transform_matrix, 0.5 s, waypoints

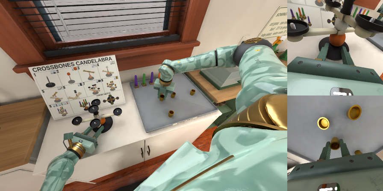R 439 -406 49, 1 0 -100, -85 -52 -1, 29. L 499 0 27, 57 -76 -30, -80 -60 0, 41. Base. Head -37 48. Camera 152 -47 552, 54 -40 -74, -60 -80 0
right matrix: 0.520 -0.854 0.009 0.439 -0.854 -0.520 0.004 -0.406 0.001 -0.010 -1.000 0.049; gripper: 0.029
left matrix: 0.179 -0.801 0.571 0.499 -0.238 -0.599 -0.765 0.000 0.955 0.001 -0.297 0.027; gripper: 0.041
base: 0.000 0.000 0.000
head: -0.639 0.833

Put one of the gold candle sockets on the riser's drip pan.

right matrix: 0.723 -0.691 0.006 0.460 -0.691 -0.723 0.007 -0.331 -0.001 -0.009 -1.000 0.108; gripper: 0.023
left matrix: 0.191 -0.802 0.566 0.500 -0.257 -0.598 -0.759 0.000 0.947 -0.001 -0.321 0.018; gripper: 0.040
head: -0.638 0.834
